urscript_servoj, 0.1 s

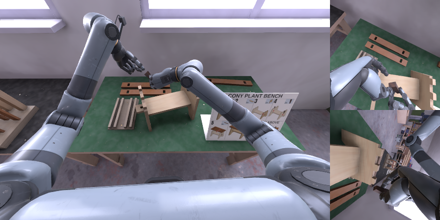R joints 35 38 -34 117 68 -51 -90, 593 28 1066, 79 41 -45, -50 86 -11, 1, tips 16 35 123, 25 60 124, 6 45 64, -14 42 57. L joints 50 31 -17 98 60 -109 105, 619 94 1115, -17 -75 -64, -53 -48 70, 19, tips 17 -22 124, 26 -71 125, 6 -44 75, -13 -40 67. Torso joints 697. Base. Camera 124 -3 1442, 59 -3 -81, -6 -100 0
servoj([0.6038, 0.6553, -0.5869, 2.0397, 1.1843, -0.8882, -1.5624]) # right
rq_move(252) # right
set_thumb([0.016, 0.035, 0.123]) # right
set_index([0.025, 0.060, 0.124]) # right
set_middle([0.006, 0.045, 0.064]) # right
set_ring([-0.014, 0.042, 0.057]) # right
servoj([0.8653, 0.5371, -0.3028, 1.7085, 1.0538, -1.8939, 1.8398]) # left
rq_move(204) # left
set_thumb([0.017, -0.022, 0.124]) # left
set_index([0.026, -0.071, 0.125]) # left
set_middle([0.006, -0.044, 0.075]) # left
set_ring([-0.013, -0.040, 0.067]) # left
set_torso([0.697])
set_base([0.000, 0.000, 0.0000])

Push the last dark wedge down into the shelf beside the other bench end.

servoj([0.6032, 0.6545, -0.5882, 2.0388, 1.1823, -0.8860, -1.5650]) # right
rq_move(255) # right
set_thumb([0.019, 0.043, 0.121]) # right
set_index([0.024, 0.051, 0.121]) # right
set_ring([-0.014, 0.043, 0.057]) # right
servoj([0.8635, 0.5379, -0.3018, 1.7093, 1.0534, -1.8932, 1.8376]) # left
set_thumb([0.017, -0.022, 0.123]) # left
set_ring([-0.013, -0.041, 0.066]) # left
set_base([0.000, 0.000, -0.0002])
